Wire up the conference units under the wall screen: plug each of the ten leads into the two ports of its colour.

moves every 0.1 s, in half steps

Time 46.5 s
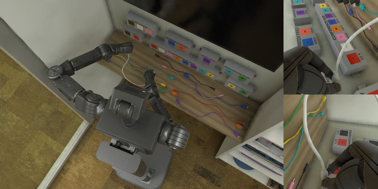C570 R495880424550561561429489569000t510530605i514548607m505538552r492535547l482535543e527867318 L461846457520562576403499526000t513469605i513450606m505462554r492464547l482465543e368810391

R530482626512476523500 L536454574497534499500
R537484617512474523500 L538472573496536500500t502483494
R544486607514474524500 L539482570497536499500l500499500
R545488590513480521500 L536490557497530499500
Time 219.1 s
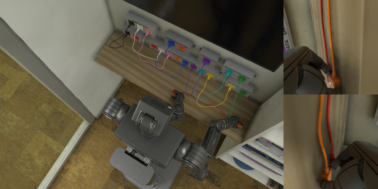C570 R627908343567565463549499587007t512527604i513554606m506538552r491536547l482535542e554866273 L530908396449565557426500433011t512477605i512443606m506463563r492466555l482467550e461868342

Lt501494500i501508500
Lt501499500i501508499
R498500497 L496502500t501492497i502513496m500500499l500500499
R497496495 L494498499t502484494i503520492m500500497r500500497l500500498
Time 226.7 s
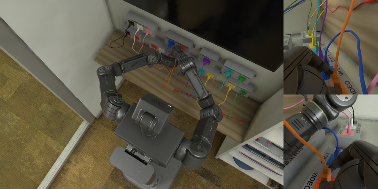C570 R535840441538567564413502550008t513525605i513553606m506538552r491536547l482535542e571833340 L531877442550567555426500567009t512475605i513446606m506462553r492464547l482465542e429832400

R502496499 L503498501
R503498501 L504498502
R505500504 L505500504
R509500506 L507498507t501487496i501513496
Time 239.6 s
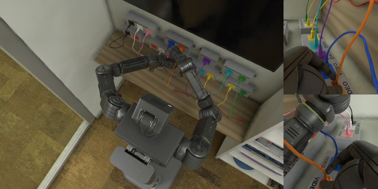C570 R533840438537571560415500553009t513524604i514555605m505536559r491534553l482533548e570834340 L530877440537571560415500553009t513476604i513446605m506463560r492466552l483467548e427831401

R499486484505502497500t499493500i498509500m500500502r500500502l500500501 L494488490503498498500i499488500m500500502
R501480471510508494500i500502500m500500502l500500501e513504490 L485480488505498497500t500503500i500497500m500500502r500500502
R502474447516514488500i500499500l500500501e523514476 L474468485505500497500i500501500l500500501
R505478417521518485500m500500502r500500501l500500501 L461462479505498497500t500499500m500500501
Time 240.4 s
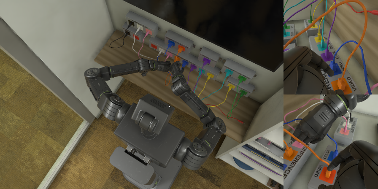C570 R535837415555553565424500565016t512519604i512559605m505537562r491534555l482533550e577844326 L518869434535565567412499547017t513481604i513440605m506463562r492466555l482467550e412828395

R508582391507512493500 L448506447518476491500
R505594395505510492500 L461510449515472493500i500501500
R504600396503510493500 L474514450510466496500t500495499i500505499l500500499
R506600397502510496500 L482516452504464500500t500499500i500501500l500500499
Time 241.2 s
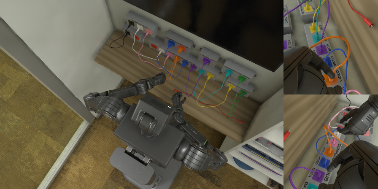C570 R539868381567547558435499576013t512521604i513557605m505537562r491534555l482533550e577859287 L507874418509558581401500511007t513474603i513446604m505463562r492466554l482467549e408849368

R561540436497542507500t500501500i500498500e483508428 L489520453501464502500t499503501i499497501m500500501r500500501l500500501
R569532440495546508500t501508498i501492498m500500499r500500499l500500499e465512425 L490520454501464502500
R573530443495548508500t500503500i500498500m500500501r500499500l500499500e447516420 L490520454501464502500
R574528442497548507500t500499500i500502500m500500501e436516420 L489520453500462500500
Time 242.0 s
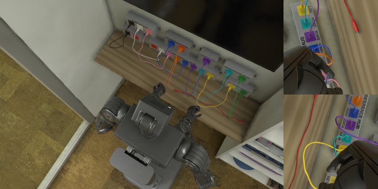C570 R566880357582556512486499599012t513522604i513556605m505537563r492534556l482533550e561862261 L502881401472557577406500465011t512477604i512444605m505463562r492466555l482467550e422863337

R551520461496534505500e427506470 L493512469500476500500
R533514474497524502500e443504481 L494508480500484500500
R518506487e464502492 L496504490500492500500
R507502496
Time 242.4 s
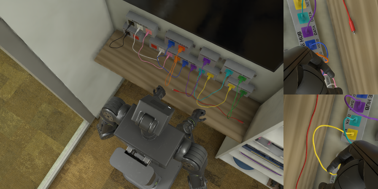C570 R571883353582557501499500600012t513522604i513556605m505537563r492534556l482533550e551863257 L501882398465557574410500457011t512477604i512444605m505463562r492466555l482467550e426864330

hold
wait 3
L498500501
R498500501
L498502501
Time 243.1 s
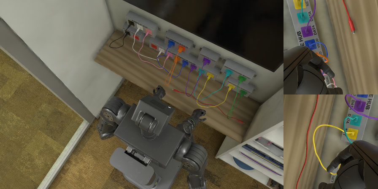C570 R572883353582557500500500600012t513522604i513556605m505537563r492534556l482533550e550863257 L501883398464557574410500456011t512477604i512444605m505463562r492466555l482467550e426864330

hold
R498498501
hold
hold
B499497500
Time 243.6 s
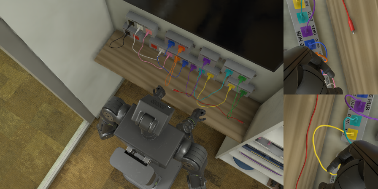C570 R571883353582557500500500600012t513522604i513556605m505537563r492534556l482533550e550863257 L500883398464557574410500456011t512477604i512444605m505463562r492466555l482467550e426864330

B495489500
B489476500
B483462499
B479452499
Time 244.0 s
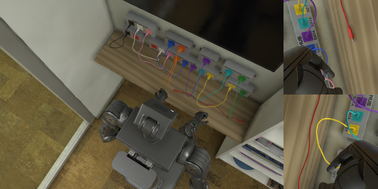C570 R576883346582557500500501600012t513522604i513556605m505537563r492534556l482533550e556863248 L505883391465558573410500457011t512477604i512444605m505463562r492466555l482467550e432864321

B476446499
B476445499
B477447499
R496500505500500500500 B480454499
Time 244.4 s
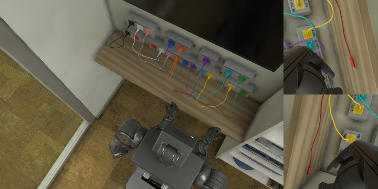C570 R592883323582557500500500600012t513522604i513556605m505537563r492534556l482533550e570863228 L521883368465557574410500457011t512477604i512444605m505463562r492466555l482467550e446864301

B484463499
B489475500
B495489500
hold
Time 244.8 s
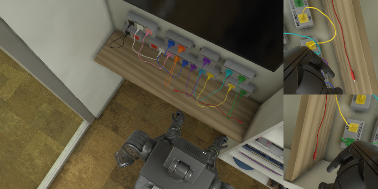C570 R599883312582557500500500600012t513522604i513556605m505537563r492534556l482533550e576863217 L529883357465557574410500457011t512477604i512444605m505463562r492466555l482467550e453863290

hold
hold
hold
hold
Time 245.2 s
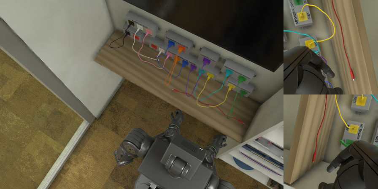C570 R598883314582557500500500600012t513522604i513556605m505537563r492534556l482533550e576863218 L527883359465558574410500457011t512477604i512444605m505463562r492466555l482467550e453864291

hold
hold
hold
R504506507500504500500 L501504509499496498500
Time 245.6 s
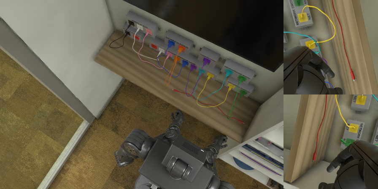C570 R599883313582557500500500600012t513522604i513556605m505537563r492534556l482533550e576863218 L528883359465557574410500457011t512477604i512444605m505463562r492466555l482467550e453864291

R516516514500508500500 L503508517499490498500
R533530526501516502500 L507518533496480498500
R549544540501524502500 L510524550495472496500
R561554556500530504500 L513534565491462494500
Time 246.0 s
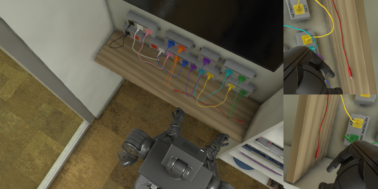C570 R602886316582558495507500600012t513522604i513556605m505537563r492534556l482533550e575865223 L528885362460559570413500450011t512477604i512444605m505463562r492466555l482467550e459865291

R571556567500534504500 L516538578491458494500
R573548577500536504500 L514540586491456494500
R573538586502536503500 L515538595494456494500
R573526593503536505500 L512536606498460497500
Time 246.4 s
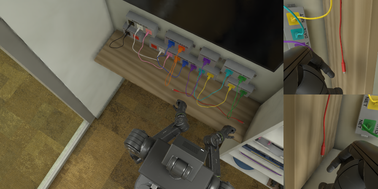C570 R616896329577559476530500595012t513522604i513556605m505537563r492534556l482533550e574868243 L531893378445564553431500428011t512477604i512444605m505463562r492466555l482467550e476868297

R573516596503534505500 L512532616500462500500
R567510590502530503500 L507528616501468502500
R559508581502526503500e527464625 L506524607502472503500e562478598
R544504562502520503500e530464597 L503518583504480502500e542478585
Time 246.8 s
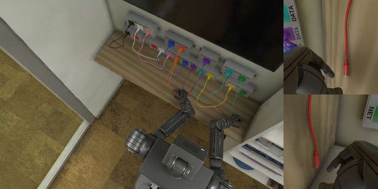C570 R628900345570561462548500588012t513522604i513556605m505537563r492534556l482533550e576864266 L532899397434563540447499415011t512477604i512444605m505463562r492466555l482467550e491866312

R531500542501514502500e528470570 L501510558503486501500
R516498521501508502500e517480539 L500504531
Re509490518
R500498500
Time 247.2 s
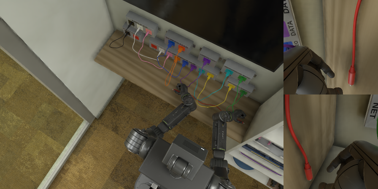C570 R632900350566562458554500584012t513522604i513556605m505537563r492534556l482533550e580860275 L533900405431563537453500412011t512477604i512444605m505463562r492466555l482467550e494864320

hold
hold
R499504498 L500504500500496500500
R499512498 L499510498501492502500
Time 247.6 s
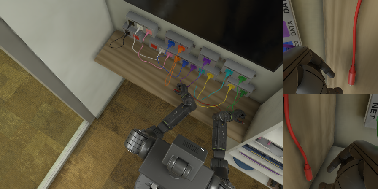C570 R632900350566562458553500584012t513522604i513556605m505537563r492534556l482533550e580860275 L533900405431563537453500412011t512477604i512444605m505463562r492466555l482467550e494864320

R500522496500498500500 L501520497501486502500e518492517
R500530496e509498504 L501528497500484500500e517488527
R498532497e515496505 L501532497500486500500e517486527
R499532498500498500500e516494506 L499532498500488500500
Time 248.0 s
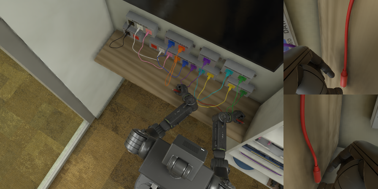C570 R632905350566562459553500585012t513522604i513556605m505537563r492534556l482533550e581860275 L533905405428562531461500408011t512477604i512444605m505463562r492466555l482467550e497862323

R501524497e510496505 L499524498
R501516497t500502500i500498500e505496504 L501516497t500497500i500502500e507492515
R498508497t500504500i500496500e502498503 L501506497500498500500t500495500i500505500
R498502497500498500500i500496500 L499502498
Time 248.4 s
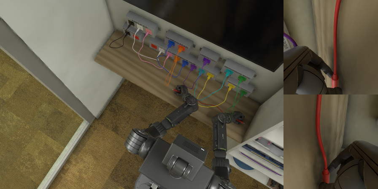C570 R632908350567562459552500585010t512523604i512556605m505537563r492534556l482533550e582859276 L533908405427562529464500407009t512475604i512444606m505463562r492466555l482467550e498861325

R499502498t501504500i501495500 Lt501495500i501506500
Ri501494500 Lt501496500i501507500
R499500498t500503501i501493500 Lt500496500i501508499
R498498497t500503500i501492499 L496500498t500496500i501509499
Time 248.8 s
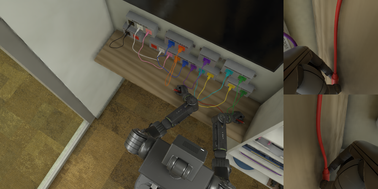C570 R632908350567562460551500586005t512527604i513553606m505537563r492534556l482533550e582860276 L533908405427562529464501407003t512470605i513447607m505463562r492466555l482467550e499861326

R495488492t500504500i501491499 L491490494t500495500i501510499
R491476486t500505500i501491499 L485476488497504499500t500497499i501508498
R482456471501496502500t501505498i501495498r500500499 L473456477499512498500t501489497i502514496m500500498r500500499l500500499
R469440455501490502500t501511496i502490496m500500498r500500498l500500498 L463440464498520497500t501487496i502515495m500500497r500500497l501500498
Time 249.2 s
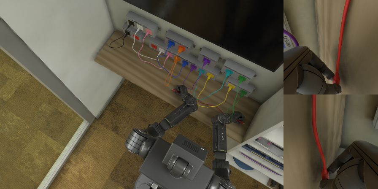C570 R631905349567562460551500586002t512528605i513548607m505537563r492534556l482533550e582861272 L531905403428562530462500408002t512472605i513453606m505463562r492466555l482467550e495863323

R451432434502484503500t502516494i503485493m500500497r500500497 L448432448498528497500i502512496
R439430418502478503500l501500498 L442430438498534497500t502483496i502512496m500500497l501500498
R431438409501472502500t501516495i502484494m500500497r500500498l501501498 L444438431499538498500t502481494i502513495r500500498l500500498
R427448407500468500500i502485494r500500498 L457448428500540500500t502480493i502515494m500500497r500500498
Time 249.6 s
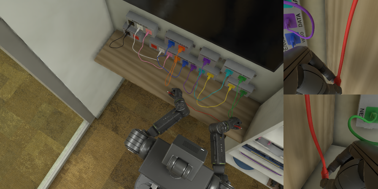C570 R621893336570564470540500592001t513529604i513548606m505537559r492534553l482533548e580867253 L523894394436565542445500416002t512473606i514455606m505463558r492466552l483467547e476867313

R428460416499466498500t502516494m500500497r500500498l500500498e478506384 L482458424503542501500t503478493r500500498l500500498e416498442
R432466427500466496500e473500394 L506464423505544504500t503477492i500517492m500500497r500500498e438496442
R438470440497468492500m500500497r500500498l500500498e467494407 L530470420506544506500t506485496i493506497r500500498l501499498
R444474448498468489500e469492418 L544474420509544506500t509484495i495513494r500499498l500499499
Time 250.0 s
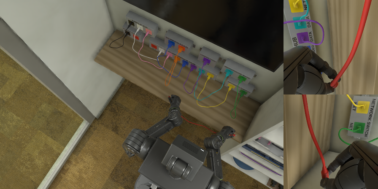C570 R610887324576563485520500598000t513530604i514548606m505537556r492534551l482534546e576867234 L522887381448563558425500433000t501464602i517456606m505463555r492466550l482467545e463867304

R450478458498470489500e481488429 L550478426509542506500t512484495i499518492m500499498l500499499
R456482464499474491500t502515495m500500498r500501498l500501498 L546482435508538505500
R467486474500480493500 L536486449505530504500
R477490482498486494500 L525490465504520502500t513486496i500515493r499499499l500499499
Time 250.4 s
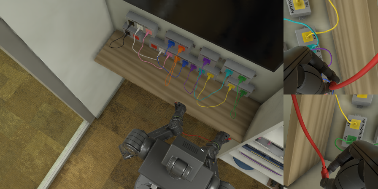C570 R602883318581558497504500600001t513529604i514548606m506537554r492534548l482535543e574865223 L531883370462558572412500452000t499461601i517459605m505462553r492466549l482466544e459866301

L512494481t514491499i499510496
Rm500501499r500501499 Lt514489497i500514493
R499498498
hold
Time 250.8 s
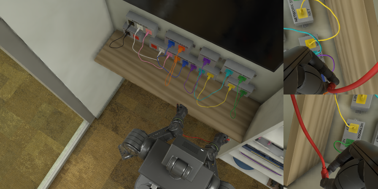C570 R600883317582557499500500600001t513529604i514548606m506538553r492535548l482535543e575864221 L533883368464557574410500456000t498460600i515461604m505462553r491465548l482465544e458866301

hold
R499500498
hold
Lt507494499i501502499r500499499l500500499
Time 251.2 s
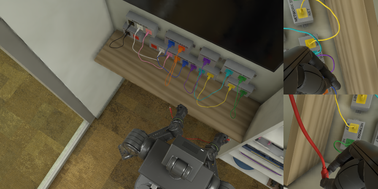C570 R600883317582557499501500600001t513529604i514548606m506538553r492535547l482535543e575864221 L533883368464557574410500456000t507455600i516471600m505461553r491465548l482465544e458866301

hold
hold
Lt506507503i498488505m500502502r500501502l501501502
Lt506507503m500502505r500502505l501502504
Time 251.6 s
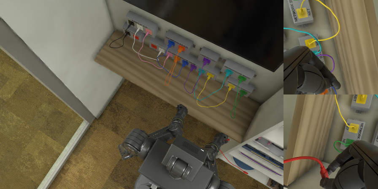C570 R600883317582557499501500600001t513529604i514548606m506538553r492535547l482535543e575864221 L533883368464557574410500456000t507457602i516468601m505462554r491464547l482465543e458866301

Lt507493498i501502499
Lt506500501i499497502m499500500r500499500l500499500
Lt506501502i500496502m500500499r500499499l500499499
Lt505502502i500494502m500500501
